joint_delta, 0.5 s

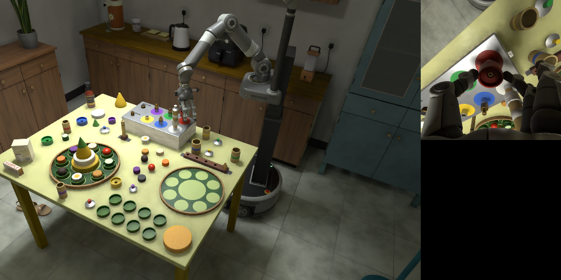R joints -24 39 25 98 -30 54 -90, 468 405 1026, -4 6 -100, -64 76 7, 51, tips 0 -38 176, 30 100 174, 0 36 178, -30 94 177. Torso joints 872. Base. Camera -55 2080 2133, 16 -78 -60, -96 -25 8

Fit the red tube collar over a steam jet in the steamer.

R496476508497503532499517t500491500i500514491m500508500r500519490 B500500500
